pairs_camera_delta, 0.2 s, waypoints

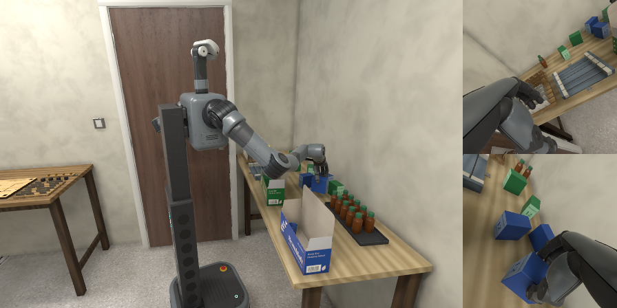R 489 139 1319, 13 96 26, 51 -29 81, 40, tips 17 17 124, 26 74 125, 6 73 125, -15 73 121. L -72 -172 1735, 3 95 32, -96 11 -25, 66, tips 17 -5 124, 27 -87 125, 6 -88 124, -16 -89 121. Base. Camera 1535, -3 -95 -32

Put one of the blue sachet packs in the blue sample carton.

R: position x=-23 y=-69 z=-76 rotation rx=+0.4 ry=-6.1 rz=+0.2 grip=-14 thumb thumb_x=+1 thumb_y=+16 thumb_z=-2 index index_x=-1 index_y=-8 index_z=-1 middle middle_x=+0 middle_y=-6 middle_z=-1 ring ring_x=+0 ring_y=-2 ring_z=-1 | L: position x=+0 y=+0 z=+0 rotation rx=+0.0 ry=+0.0 rz=+0.0 grip=+1 thumb thumb_x=+0 thumb_y=+1 thumb_z=+0 index index_x=+0 index_y=+0 index_z=+0 middle middle_x=+0 middle_y=+0 middle_z=+0 ring ring_x=+0 ring_y=+0 ring_z=+1 | base forward=+0 left=+0 turn_left=+0.0
